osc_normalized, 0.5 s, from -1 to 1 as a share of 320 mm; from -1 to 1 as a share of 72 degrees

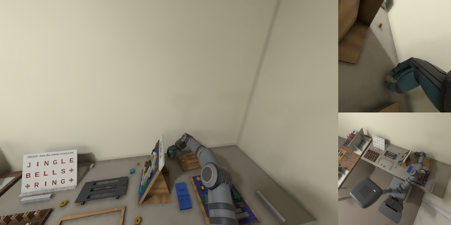R 658 17 16, 0 0 -100, 65 76 0, 14, tips 13 26 104, 20 52 105, 5 53 105. Base. Camera 32 143 643, 91 -15 -39, -17 -99 0

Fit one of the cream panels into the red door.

[-0.027, 0.042, 0.002, 0.000, 0.000, -0.189, 1.00, -0.003, -0.007, 0.002, 0.001, 0.003, 0.001, 0.001, 0.004, 0.001, 0.000, 0.000, 0.000]
